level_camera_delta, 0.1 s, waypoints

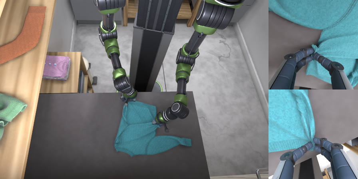R 27 1146 451, -15 99 4, -96 -16 23, 0, tips 0 -9 143, 12 7 145, -12 7 145. L 232 1119 286, 0 100 0, -98 0 -18, 0, tips 0 6 144, 12 -7 146, -12 -7 146. Base. Camera 1186, 6 91 42, 100 -7 0

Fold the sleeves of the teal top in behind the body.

R500500500500500500501t500505498i500496499m500496499 L500500500500500500501t500493497i500506498m500505497 B500500500
